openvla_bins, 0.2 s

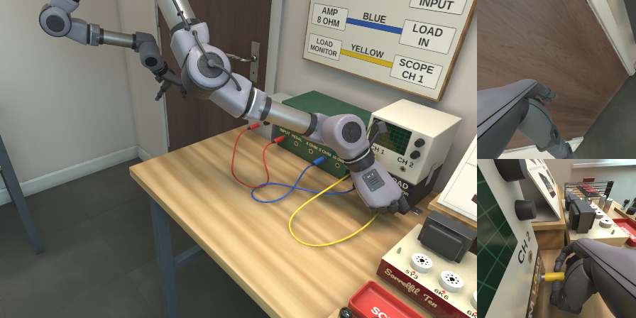R 356 103 810, 42 51 75, 36 66 -66, 4, tips 13 33 108, 22 60 109, 5 44 70, -11 41 62, -27 38 55. L -285 -262 1449, -28 66 70, -85 18 -50, 96, tips 15 12 123, 26 -105 124, 5 -106 125, -16 -106 122, -40 -102 103. Base. Camera 542, 3 -84 -54

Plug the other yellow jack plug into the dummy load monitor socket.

128 128 128 128 128 128 41 130 126 128 128 129 127 128 128 128 128 127 131 127 128 129 128 128 128 128 128 128 255 128 128 128 128 128 128 128 128 128 128 128 128 128 128 128 128 128 128
